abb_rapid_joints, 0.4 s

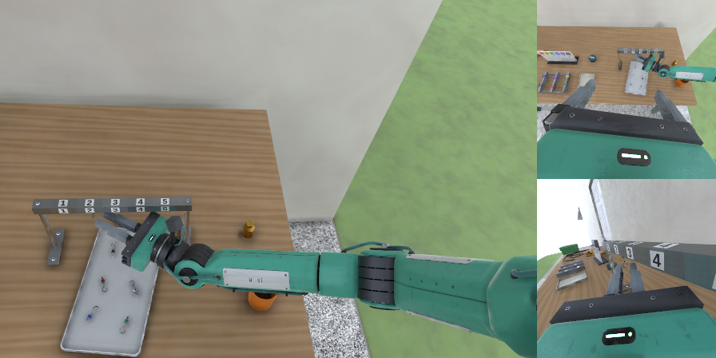R joints 22 23 -39 64 -119 -27 -26, 755 -249 123, 98 16 10, 16 -99 0, 14. L joints 46 34 -34 125 -121 80 1, 566 87 459, 49 -60 -63, -83 -54 -14, 110. Torso joints 837. Camera 327 64 902, 21 -61 -77, -85 -50 16
T_ROB_R: MoveAbsJ [22.1,23.3,-39.3,63.6,-118.9,-27.4,-26.3], vmax, fine, tool0;
T_ROB_R: g_MoveTo 14.0;
T_ROB_L: MoveAbsJ [46.4,34.4,-33.9,124.7,-120.7,80.0,1.5], vmax, fine, tool0;
T_ROB_L: g_MoveTo 110.0;
Set_torso [836.6];

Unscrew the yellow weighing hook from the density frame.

T_ROB_R: MoveAbsJ [27.4,26.9,-48.1,59.8,-123.2,-29.0,-14.6], vmax, fine, tool0;
T_ROB_L: MoveAbsJ [46.4,34.3,-34.0,124.7,-120.8,80.1,1.5], vmax, fine, tool0;
